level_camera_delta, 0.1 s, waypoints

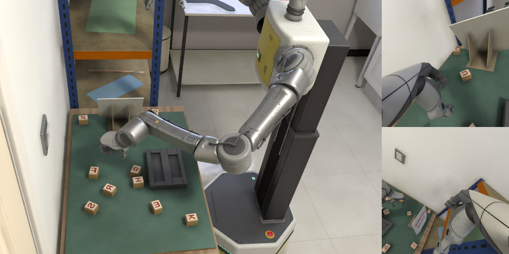R -22 656 1364, 0 100 0, -99 0 -11, 104, tips 9 -10 133, 25 112 135, 7 113 135, -11 113 131. L -166 1131 1089, 8 98 16, 89 0 -46, 51, tips 13 -17 134, 26 -84 135, 7 -85 135, -11 -43 72. Base. Camera 1223, 7 66 74, 99 -10 0

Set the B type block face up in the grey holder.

R500500501500500500500 L511499495500525500501t500500500i500500500m499501500r500499500 B500500500
